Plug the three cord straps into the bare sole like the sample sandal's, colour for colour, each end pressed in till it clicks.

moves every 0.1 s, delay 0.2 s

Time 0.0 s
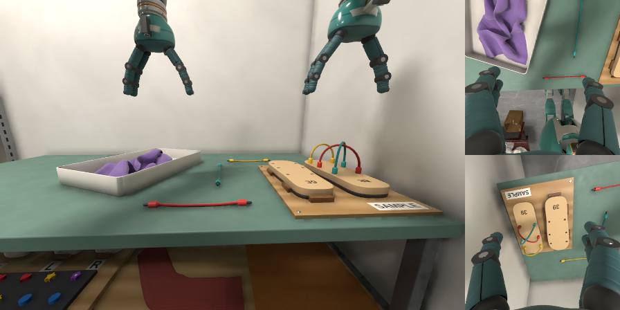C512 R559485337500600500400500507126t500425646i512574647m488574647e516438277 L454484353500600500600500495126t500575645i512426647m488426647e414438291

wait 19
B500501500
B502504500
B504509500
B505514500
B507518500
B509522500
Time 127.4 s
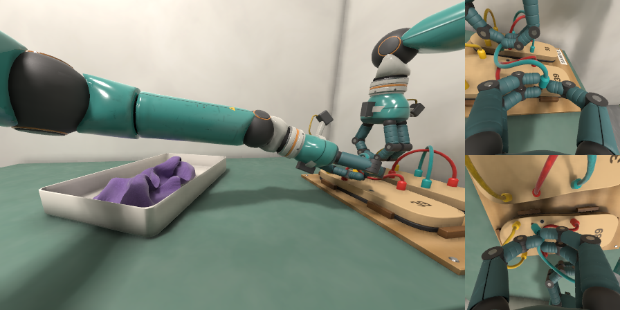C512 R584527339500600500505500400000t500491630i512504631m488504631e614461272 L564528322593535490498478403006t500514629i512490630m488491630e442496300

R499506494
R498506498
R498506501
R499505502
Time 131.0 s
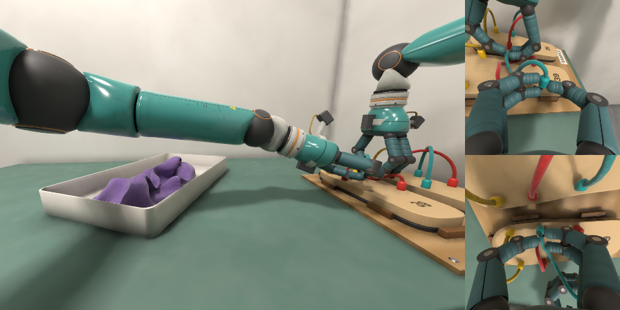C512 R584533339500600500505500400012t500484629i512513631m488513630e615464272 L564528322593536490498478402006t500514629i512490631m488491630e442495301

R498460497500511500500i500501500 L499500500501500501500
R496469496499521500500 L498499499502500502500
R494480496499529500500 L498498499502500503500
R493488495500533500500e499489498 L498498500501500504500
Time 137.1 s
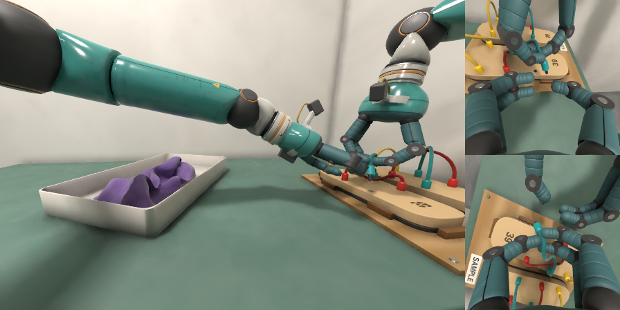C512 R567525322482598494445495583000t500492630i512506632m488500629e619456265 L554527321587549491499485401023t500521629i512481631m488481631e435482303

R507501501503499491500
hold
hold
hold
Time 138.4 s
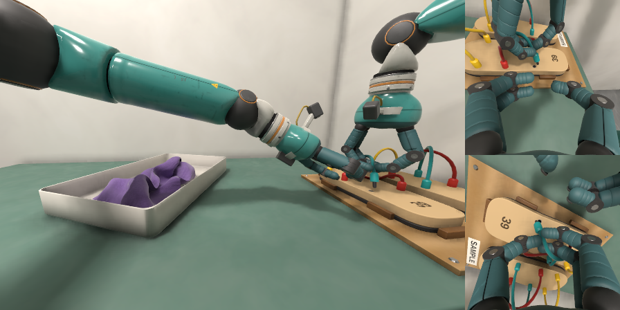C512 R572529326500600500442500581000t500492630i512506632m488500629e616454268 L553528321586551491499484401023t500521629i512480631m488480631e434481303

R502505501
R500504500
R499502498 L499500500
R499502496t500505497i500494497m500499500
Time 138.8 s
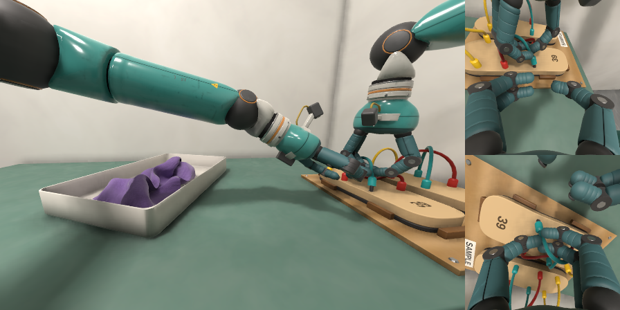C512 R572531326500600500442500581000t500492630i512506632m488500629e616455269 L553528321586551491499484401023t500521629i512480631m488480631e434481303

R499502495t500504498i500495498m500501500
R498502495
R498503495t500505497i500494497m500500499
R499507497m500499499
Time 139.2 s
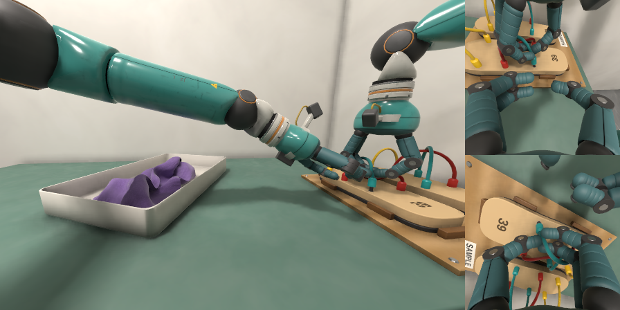C512 R572531325500600500442500581000t500492630i512506631m488500629e616455268 L553528321586551491499484401023t500521629i512480631m488480631e434481303

R500510499i500493497m500498499
R500512499t500506496
R501514499m500498499
R501517499t500507497i500492497m500498499
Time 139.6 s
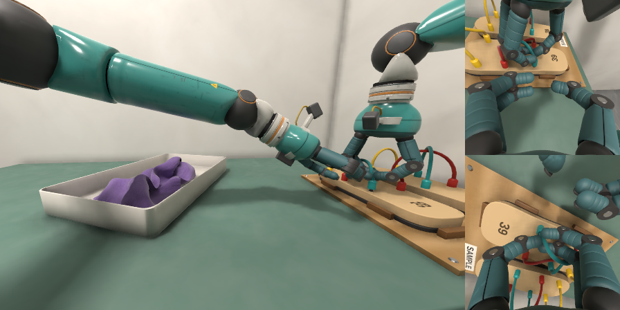C512 R571532324500600501442499581000t500492629i512506630m488500629e616456268 L553528321586551491499484401023t500521629i512480631m488480631e434481303

R501516499
R501516499t500507498
Ri500492499m500498500
hold
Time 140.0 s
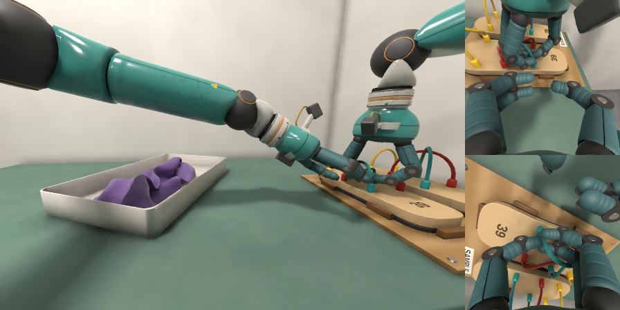C512 R571534325499600501442499581000t500492627i512506629m488500628e617457269 L553528321586551491499485401023t500521629i512480631m488480631e434481303

hold
R501507499 L491480503t500503500i500497500m500497500
R501499499t500506499i500493499m500499500 L481462503t500508500i500492500m500492500e479470499
R501498499t500502500i500498500m500504501 L481462503t500508501
R501499500t500493501i500507500m500513502 L488476501t500506500
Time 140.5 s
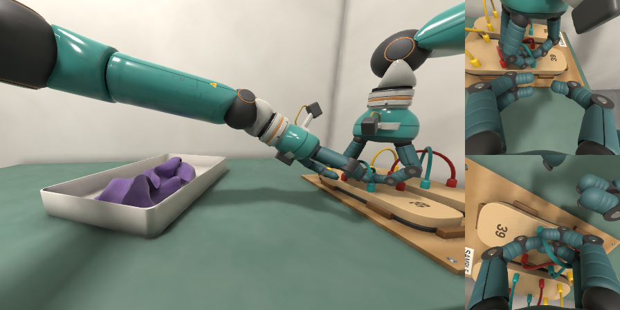C512 R571534324499600500442499581000t500492627i512506629m488499628e617457269 L551525321586551491499484401024t500521629i512480631m488480631e432479303

R501498500t500487501i500513500m500519502 L494489500
R500494500t500486501i500514500m500517501
R499477500m500511501
R499458500t500496499i500505500e500481494
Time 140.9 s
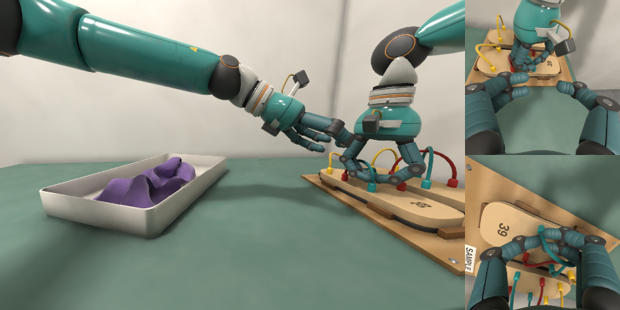C512 R571533324500600500442500581006t500487629i512511630m488509630e617456268 L545514321586551491499485401039t500529629i512473631m488472631e426471302

R497449499t500499500
R494450498t500499500i500502500m500503500
R490451498t500493501i500508501m500508500
R487453499m500508500
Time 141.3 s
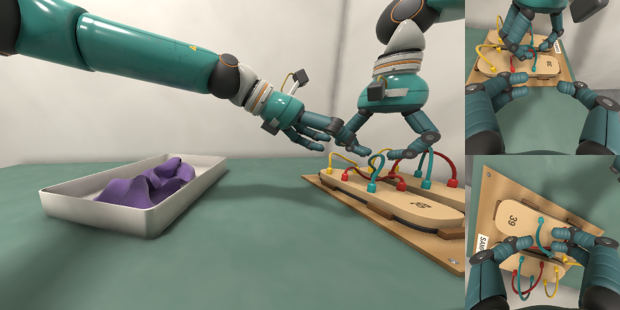C512 R570519324500600501442499581025t500478629i512520630m488520631e616450266 L545514321586551491499485401040t500530629i512472631m488472631e426471302

R488464499t500494500i500506500
R491477499e493490502 L500500500
R496489499e496493500
hold
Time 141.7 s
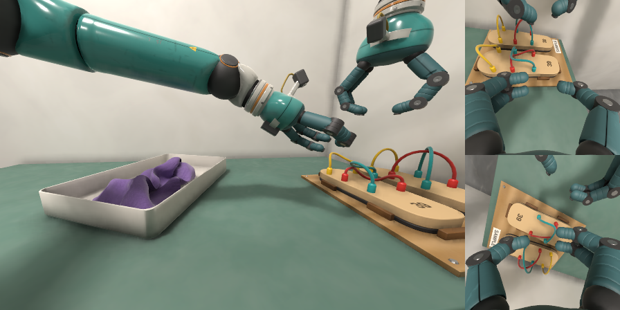C512 R566499323500600500442500581038t500472630i512527631m488527631e614444266 L545514321586551491499484401040t500530629i512472631m488472631e426471302

R500500500
hold
hold
hold
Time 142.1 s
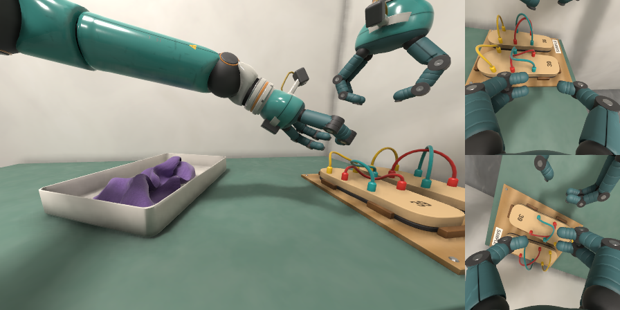C512 R565496323500600500442500581040t500471629i512528631m488528631e612442266 L545513321586551491499484401040t500530629i512472631m488472631e426471302

hold
hold
hold
hold
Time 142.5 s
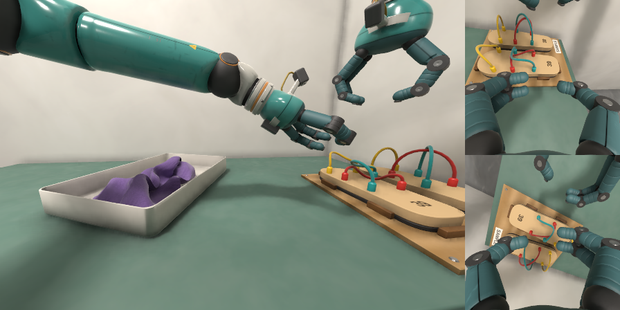C512 R565496323500600500442500581040t500471629i512528631m488528631e612442266 L545513321586551491499484401040t500530629i512472631m488472631e426471302

hold
hold
hold
hold
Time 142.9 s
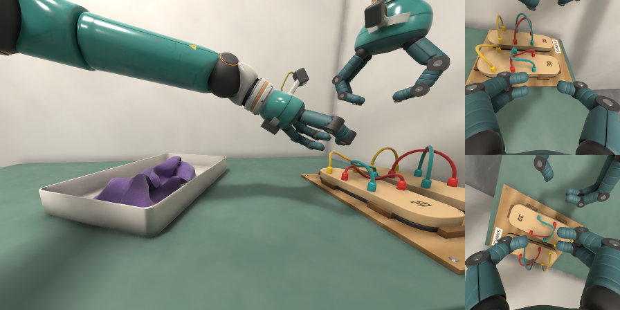C512 R565496323500600500442500581040t500471629i512528631m488528631e612442266 L545513321586551491499484401040t500530629i512472631m488472631e426471302

done
